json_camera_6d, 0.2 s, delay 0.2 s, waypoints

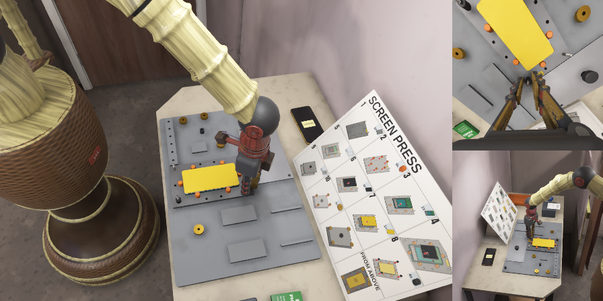R 58 95 834, -2 58 82, 41 -74 53, 20. Base. Camera 779, 2 -58 -82
{"arm": {"position": [0.058, 0.095, 0.834], "rotation": [-0.912, -0.345, 0.223, 0.411, -0.741, 0.531], "gripper": 0.020}, "base": [0.000, 0.000, 0.000]}

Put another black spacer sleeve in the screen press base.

{"arm": {"position": [0.062, 0.057, 0.802], "rotation": [-0.916, -0.336, 0.221, 0.402, -0.745, 0.533], "gripper": 0.021}, "base": [0.000, 0.000, 0.000]}
